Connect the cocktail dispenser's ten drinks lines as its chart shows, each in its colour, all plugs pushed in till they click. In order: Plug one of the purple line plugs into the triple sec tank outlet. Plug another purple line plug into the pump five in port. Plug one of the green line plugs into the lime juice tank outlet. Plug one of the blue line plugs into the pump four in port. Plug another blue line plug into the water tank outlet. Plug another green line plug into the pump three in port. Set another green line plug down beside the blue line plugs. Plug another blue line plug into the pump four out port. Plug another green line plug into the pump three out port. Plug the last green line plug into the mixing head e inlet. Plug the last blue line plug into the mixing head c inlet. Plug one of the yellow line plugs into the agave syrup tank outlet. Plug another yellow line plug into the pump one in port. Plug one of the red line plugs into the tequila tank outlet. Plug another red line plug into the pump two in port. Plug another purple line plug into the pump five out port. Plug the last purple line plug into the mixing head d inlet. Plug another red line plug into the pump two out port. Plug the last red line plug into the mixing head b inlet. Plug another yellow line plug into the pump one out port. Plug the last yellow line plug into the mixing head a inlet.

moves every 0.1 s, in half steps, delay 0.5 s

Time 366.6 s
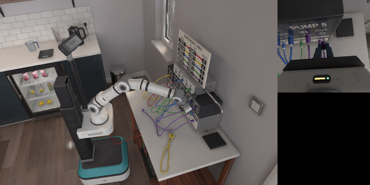C539 R585762502549586513527499404015e468705525

R518502506
R522498506
R526498508
R526498508
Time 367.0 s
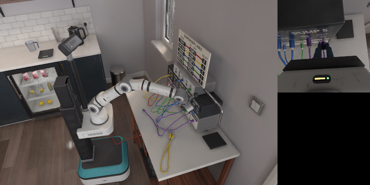C539 R588761503549586513527499404015e470707526

R524500507
R514500504
R506500501
R497500501
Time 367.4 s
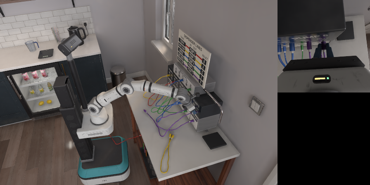C539 R590761504548587513527500404015e473711526

R496498500
hold
hold
hold
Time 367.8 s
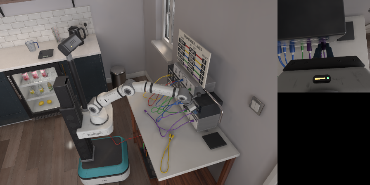C539 R592761504548587513528500404015e476714525

R496498500500498500513
hold
hold
hold
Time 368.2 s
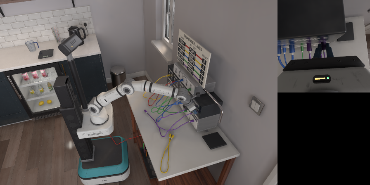C539 R592762504550586513527499404015e474711526

hold
R491482495
R476452493
R450426499500490500500
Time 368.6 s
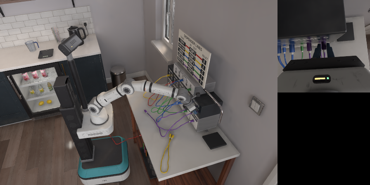C539 R591762505550586514528499404023e474711526

R423418513500474500500
R402424529502458501500
R390430538501450503500
R385436544501444503500
